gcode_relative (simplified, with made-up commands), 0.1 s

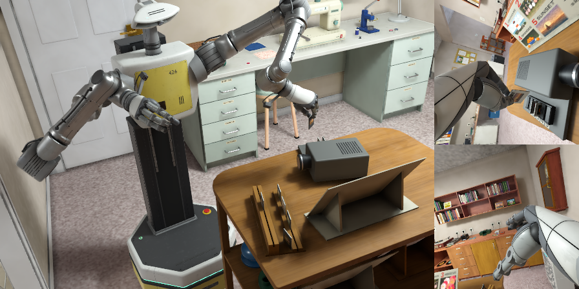R 572 -137 413, 63 63 -46, 78 -46 43, 104, tips 9 -10 133, 25 112 135, 7 113 135, -11 113 131. L 479 446 211, -19 51 -84, -86 -50 -11, 0, tips 17 -44 134, 18 -58 135, 7 -49 68, -11 -47 61. Base. Camera 1604 -479 955, -78 36 -51, 46 88 -8

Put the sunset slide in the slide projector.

T2 G91 G1 X-8.5 Y11.1 Z-3.8 A-0.2 B-0.1 C4.1 S0.3
